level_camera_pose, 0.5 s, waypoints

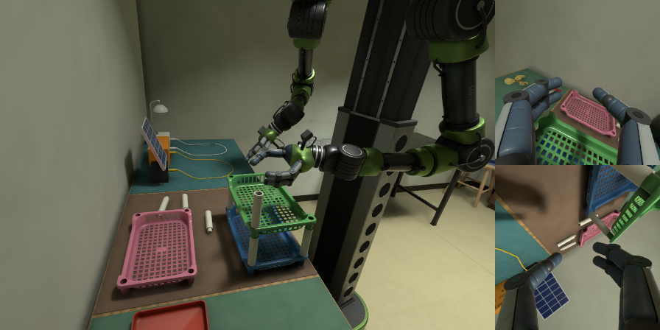R 39 376 878, -56 58 -59, 32 -50 -80, 45, tips 0 -32 145, 12 31 147, -12 31 147. L 56 259 536, -84 11 -53, -54 -22 81, 46, tips 0 32 145, 12 -31 147, -12 -31 146. Base. Camera 538, 3 42 91, 100 -7 0
R510594470444558441532450420045t500500500i500500500m500500500 L514565384416511447446478581046t500500500i500500500m500500500 B500500500

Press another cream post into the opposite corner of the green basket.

R510594469444558441532450420046m500500501 L481576422422551463437442552046
